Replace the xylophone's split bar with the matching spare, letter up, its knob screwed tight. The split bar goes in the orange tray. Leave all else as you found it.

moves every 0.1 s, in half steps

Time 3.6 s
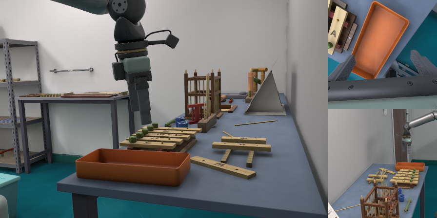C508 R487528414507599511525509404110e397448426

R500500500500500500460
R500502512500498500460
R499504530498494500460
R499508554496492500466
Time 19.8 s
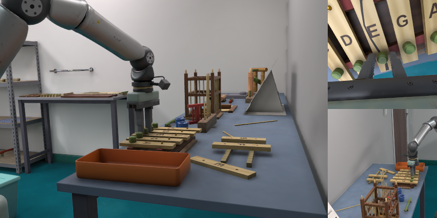C508 R485553486500600500436500423030e424462426

R500500500500606500500
R500500500500606500500e488492518
R500500500500606500500
R500500500500604500500
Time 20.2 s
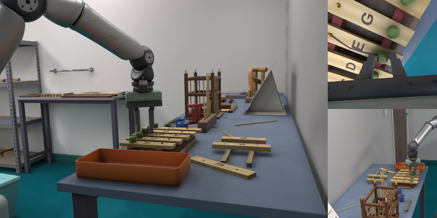C508 R485552485500600500400500495030e421460431

R500500500500604500500
R500500500500606500500
R500500500500606500500
R500500500500604502500
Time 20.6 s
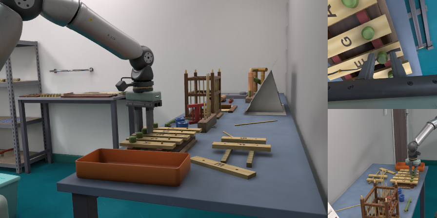C508 R485552486501600500428500569030e417458436

R500500500500606502500e494498514
R500500500500606500500
R500500500500604500500
R500500500500604500500
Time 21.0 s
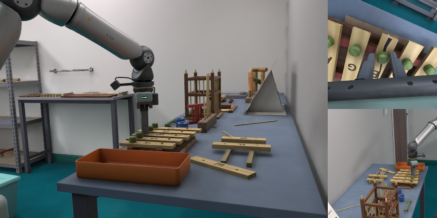C508 R485552486500600500500500600030e415458440

R500500500500606500500
R500500500500606500500
R500500500500606500500
R500500500500606500500e492500512
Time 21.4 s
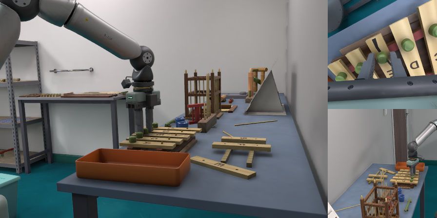C508 R485552486500600500573500568030e413457444

R500500500500606500500
R500500500500604500500
R500500500500604500500
R500500500500606500500
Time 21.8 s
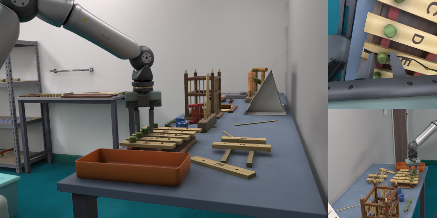C508 R485552485500600500600500494030e411457447

R500500500500606500500
R500500500500602500500e494500512
R500500500500584500500
R500500500500560500500
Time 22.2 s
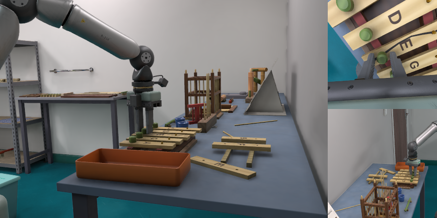C508 R485552485500600500569500428030e409458451

R500500502500532500500
R500500498500510500500
hold
R500500500
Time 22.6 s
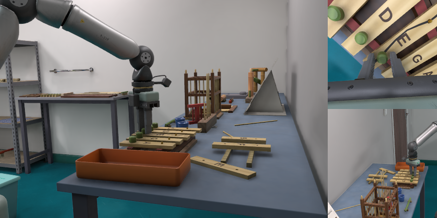C508 R484552485500600500558500418030e409458451

R502500500500496500470
R500500500500484500500
R500500500500466500500
R500500500500434500500
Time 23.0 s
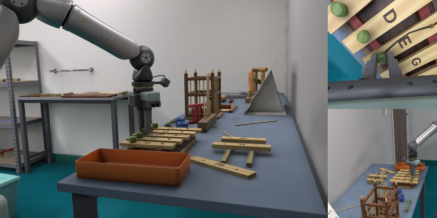C508 R485552486500600501568500427020e409458451

R500500500500406500500
R500500500500396500500
R500500500500396500500
R500500500500394498500e511500478
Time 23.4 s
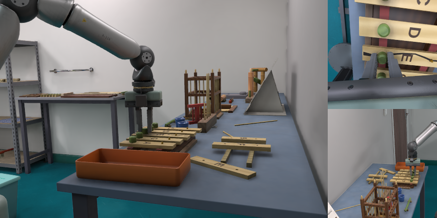C508 R485552486500600500600500494020e411457448

R500500500500394498500
R500500500500396498500
R500500500500394500500
R500500500500394500500
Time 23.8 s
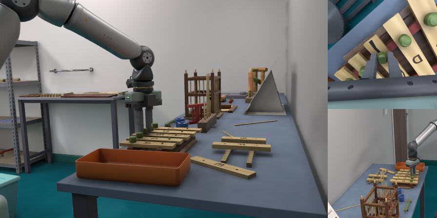C508 R485552486500600500573500569020e413458444

R500500500500394500500
R500500500500396500500e513502478
R500500500500394500500
R500500500500394500500
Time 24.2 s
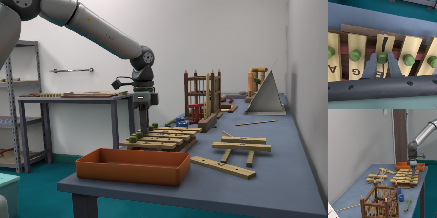C508 R484552485500600500500500600020e415458439

R500500500500396500500
R500500502502396500500
R500500502502394500500
R500500502502394500500e515504476
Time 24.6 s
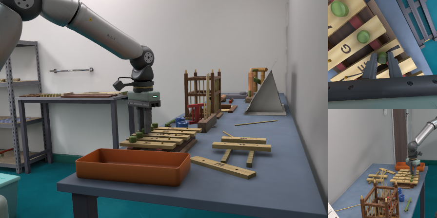C508 R485552485500600500427500569020e417459436

R500500502502394500500
R500500500502396500500
R500500500500396500500
R500500500500394500500e517510474
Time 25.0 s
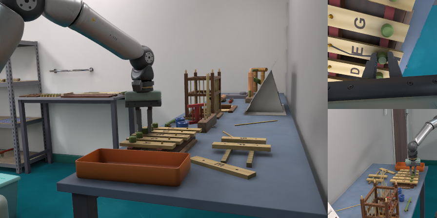C508 R485552485500600500400500495020e420460431

R500500500500394500500
R500500500500394500500
R500500500500394500500
R500500500500394500500
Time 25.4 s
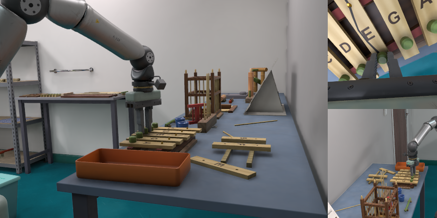C508 R485552485500600500436500423020e424462426

R500500500502396500500e521514470
R500500500502396500500
R500500500500394500500
R500500500500394500500
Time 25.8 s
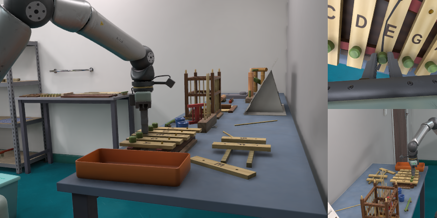C508 R485552486500600500512500401020e429465420

R500500500502400500500e525524469
R500500500500416500500
R500500500500440500500
R500500500502468500500
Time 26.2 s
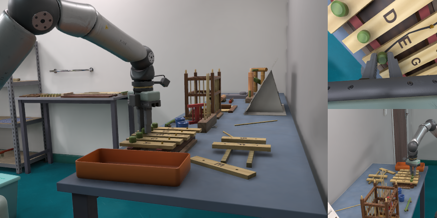C508 R485552485500600500569500427020e433470415

hold
hold
R500500500500516500510
R500500500500536500500
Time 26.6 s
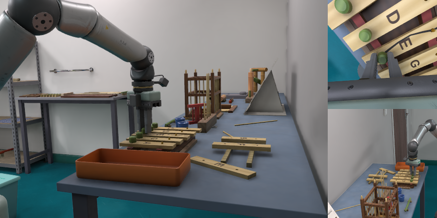C508 R485552485500600500569500427025e433469415

R500500500500564500500
R500500502500590500500
R500500502500600500500
R500500500500602500500
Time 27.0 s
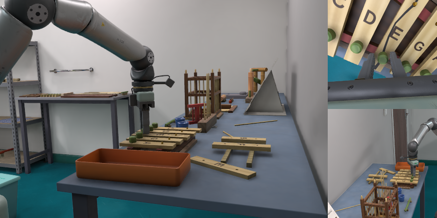C508 R485552486500600500513500401030e429465420

R500498500502602500500e484486520
R500500500500602500500
R500500498500602500500
R498500502500602500500
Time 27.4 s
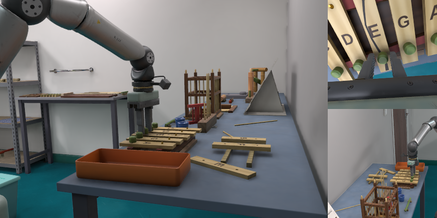C508 R485552486500600500439500421030e424462425

R500500500500602500500
R502500500500602500500
R500500500500602502500
R500500500500602502500e490494518
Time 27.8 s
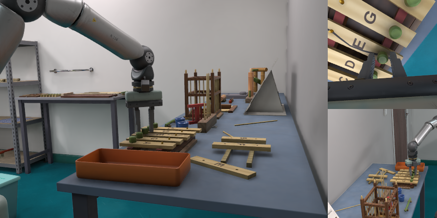C508 R485552486500600500401500488030e421460431

R500500500500602500500
R500500500500604500500
R500500500500604500500
R500498500500602500500
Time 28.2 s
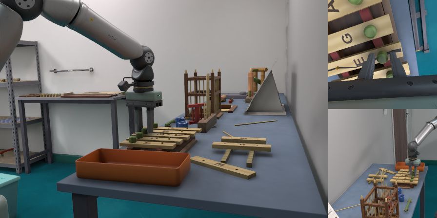C508 R485552486500600500422500563030e418459435

R498500500500602500500e492498514
R500500500500602500500
R500500498500602502500
R500500502500600502500
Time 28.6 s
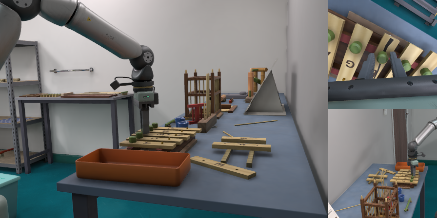C508 R484552486500600500489500599030e415458439

R500500500500582500500
R500500500500558500500
R500500500500530500500
R500500500500510500500
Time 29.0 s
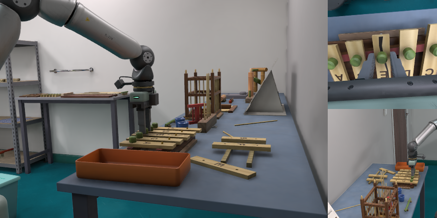C508 R485552486500600500535500594030e414458442

hold
hold
R500500500500484500470
R500500498500462500500
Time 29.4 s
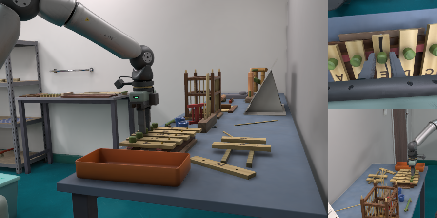C508 R484552486500600500531500595020e414458441

R500500498500434500500
R500500498500410500500e510502480
R500500498500398500500
R500500500500396500500
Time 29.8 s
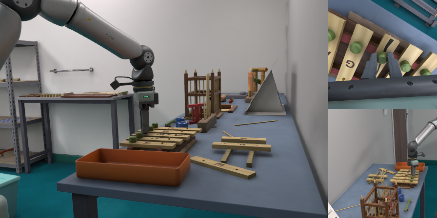C508 R484552485500600500469500595020e416458438

R500500500500396500500
R500500500500394500500
R500500500500396500500e515504474
R500500500502396500500
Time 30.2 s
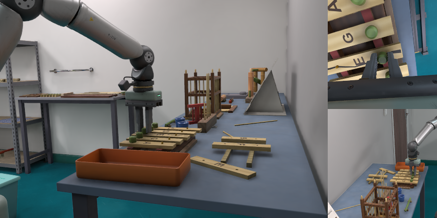C508 R484552485500600500410500543020e419459434

R500500500502396500500
R498500500500396498500
R500502500500396498500
R500502500500396500500
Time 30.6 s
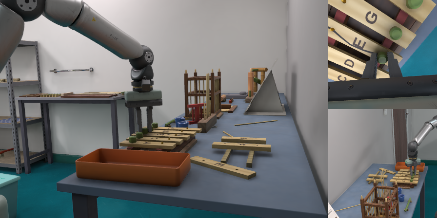C508 R485552485500600500406501465020e421460429

R500500500500396500500e521514474
R498500500500396500500
R498500500500396500500
R498500500500396500500
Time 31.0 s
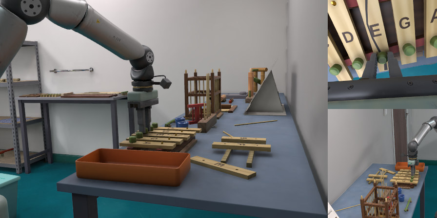C508 R484552485500600500461500408020e425463424

R500502500500396500500
R500500500500398500500e525520471
R500500500500416500500
R500500500500438500500
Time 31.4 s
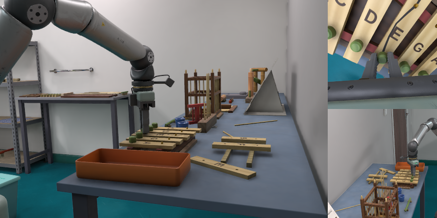C508 R485552485500600500533500406020e430467418

R500498500500458500500
R500496500500472500500
R500496500500484500500
hold
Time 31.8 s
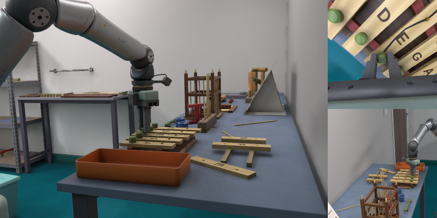C508 R484551485500600500555500416020e431468416

hold
hold
R500482500
R504466496500502500500
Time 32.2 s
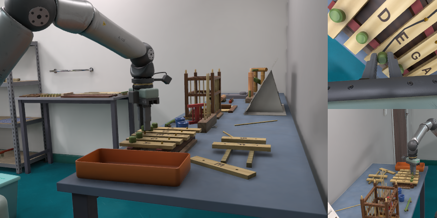C508 R485549485500600500555500416020e431467416

R516470488500510500500
R532484481500520500500
R547494473500530500500
R555498467500536500500
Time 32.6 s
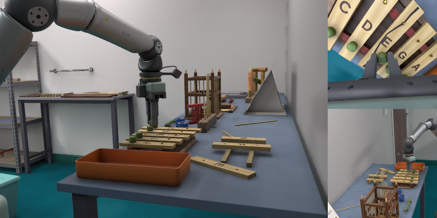C508 R493545480500600501539501408020e431468416

R559500463500538500500
R559500463498536500500
R559502463498536500500
R559500463500538498500
